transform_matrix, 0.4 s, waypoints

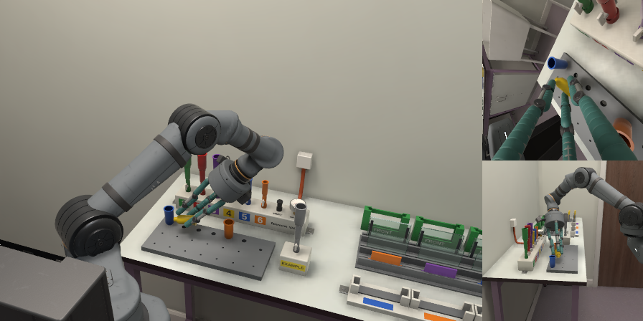R 505 47 890, -17 67 -72, 94 -11 -32, 31. Base. Camera -390 -394 1641, 82 27 -50, 32 -95 2
matrix: 0.294 0.941 -0.169 0.505 0.734 -0.108 0.670 0.047 0.612 -0.321 -0.723 0.890; gripper: 0.031
base: 0.000 0.000 0.000

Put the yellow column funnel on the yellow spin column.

matrix: -0.409 0.912 -0.020 0.515 0.674 0.316 0.668 0.039 0.616 0.260 -0.744 0.975; gripper: 0.018
